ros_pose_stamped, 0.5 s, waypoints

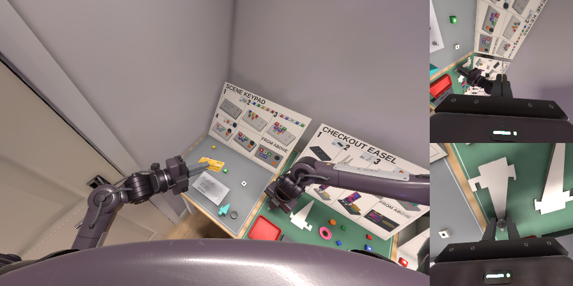R 329 -248 22, 0 0 -100, -77 -64 0, 23. L 387 32 256, 46 -86 -22, 42 0 91, 0. Base. Head 0 54. Camera 127 -1 753, 58 0 -81, 0 -100 0
right_pose: {position: {x: 0.3292, y: -0.2485, z: 0.0220}, orientation: {x: 0.905, y: -0.425, z: 0.001, w: 0.001}}
right_gripper: {position: 0.0227}
left_pose: {position: {x: 0.3874, y: 0.0320, z: 0.2562}, orientation: {x: 0.708, y: 0.328, z: 0.034, w: 0.625}}
left_gripper: {position: 0.0000}
base: {forward: 0.0000, left: 0.0000, turn_left: 0.000}
head: {pan: 0.002, tilt: 0.948}

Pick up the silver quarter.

right_pose: {position: {x: 0.3294, y: -0.2484, z: 0.0202}, orientation: {x: 0.903, y: -0.429, z: 0.001, w: 0.001}}
right_gripper: {position: 0.0380}
left_pose: {position: {x: 0.3875, y: 0.0321, z: 0.2563}, orientation: {x: 0.708, y: 0.328, z: 0.034, w: 0.624}}
left_gripper: {position: 0.0004}
